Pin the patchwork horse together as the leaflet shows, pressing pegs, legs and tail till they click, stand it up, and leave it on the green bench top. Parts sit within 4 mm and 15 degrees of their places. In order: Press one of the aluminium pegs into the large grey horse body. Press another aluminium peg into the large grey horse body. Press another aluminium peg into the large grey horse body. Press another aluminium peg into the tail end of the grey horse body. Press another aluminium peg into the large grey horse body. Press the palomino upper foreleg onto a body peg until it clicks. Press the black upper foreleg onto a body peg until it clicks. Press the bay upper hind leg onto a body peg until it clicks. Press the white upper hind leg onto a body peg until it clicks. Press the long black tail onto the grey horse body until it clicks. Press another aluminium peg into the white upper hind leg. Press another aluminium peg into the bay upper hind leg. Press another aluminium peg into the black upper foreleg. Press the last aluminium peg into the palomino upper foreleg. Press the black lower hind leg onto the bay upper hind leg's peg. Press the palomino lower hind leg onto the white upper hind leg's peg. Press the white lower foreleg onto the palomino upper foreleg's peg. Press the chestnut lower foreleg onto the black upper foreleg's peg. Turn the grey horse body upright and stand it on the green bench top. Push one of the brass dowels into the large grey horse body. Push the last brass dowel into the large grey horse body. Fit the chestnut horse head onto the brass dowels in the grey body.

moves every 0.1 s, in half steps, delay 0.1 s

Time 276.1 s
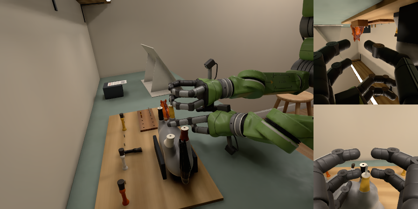C522 R505546372402497481481500598015t519485630i518516631m482515631r482485631e635555417 L522570381440521577421494440021t518504645i518467647m482467646r482609622e635560320

R498494500
R498488498
R498484498
R496480500
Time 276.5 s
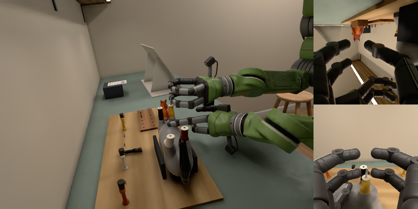C522 R505544372402497481481500598015t519485630i518516631m482515631r482485631e635554417 L522570381440521577421494440021t518504645i518467647m482467646r482609622e635560320

R496476500
R498474500500500498500
R498472500501502492500
R496478500502504478500
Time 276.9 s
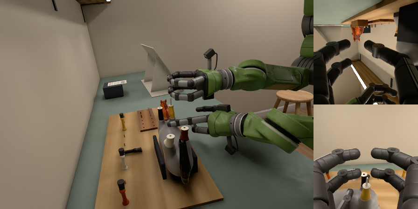C522 R505539372402498482482500598015t519485630i518516631m482515631r482485631e634553417 L522570381440521577421494440021t518504645i518467647m482467646r482609622e635560320

R496486500503506464500
R496492498506506452500
R494492496506506446500
R494492496506506444500
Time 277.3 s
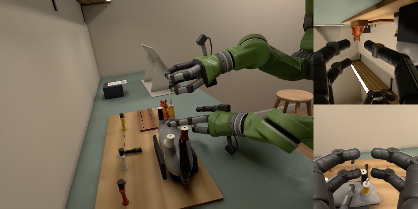C522 R504536372404526486486502599015t519485630i518516631m482515631r482485631e630547415 L522570381440521577421494440021t518504645i518467647m482467646r482609622e635560320

R494492498507508442500
R494492498505508442500
R494492498505508442500
R494494498505508442500
